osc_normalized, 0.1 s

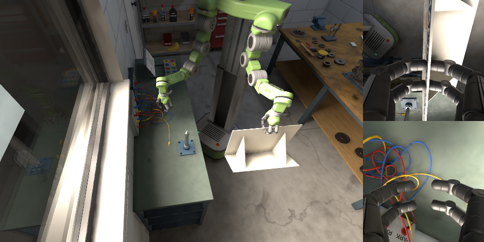R 536 -201 137, 1 0 -100, 4 100 0, 23, tips 18 -20 131, 18 20 131, -18 20 131, -18 -19 131. L 366 493 293, 0 1 -100, 70 72 1, 0, tips 18 13 129, 18 -2 128, -18 -2 129, -18 13 129. Base. Camera 1230 557 1250, -48 -41 -78, -64 77 -1

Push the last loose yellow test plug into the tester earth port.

[-0.004, -0.005, 0.001, 0.000, 0.000, 0.000, 0.64, 0.000, 0.000, 0.000, 0.000, 0.000, 0.000, 0.000, 0.000, 0.000, 0.000, 0.000, 0.000, -0.004, -0.006, 0.004, 0.000, 0.000, 0.000, 1.00, 0.000, 0.000, 0.000, 0.000, 0.000, 0.000, 0.000, 0.000, 0.000, 0.000, 0.000, 0.000, 0.016, 0.016, 0.000]
